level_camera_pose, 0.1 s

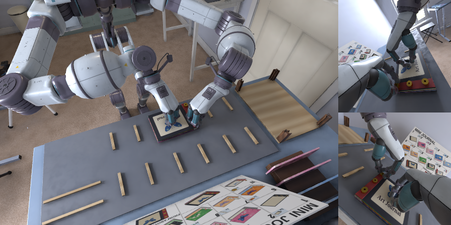R -18 601 430, 0 100 0, 50 0 -87, 0, tips 21 49 152, 33 69 154, 8 68 153. L 94 598 411, -7 99 -8, 71 11 70, 0, tips 19 -47 152, 36 -72 155, 7 -58 150. Base. Camera 1449, -2 80 60, 100 3 0
R495650358500600500550500413000t500500500i500500500m500500500 L523649353493599492571511570000t500500500i500500500m500500500 B500500500

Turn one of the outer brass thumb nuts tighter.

R495654357499600500550501413000t501503499i500499500 L523650352491599494581511557000t508471488i494521492m500507496
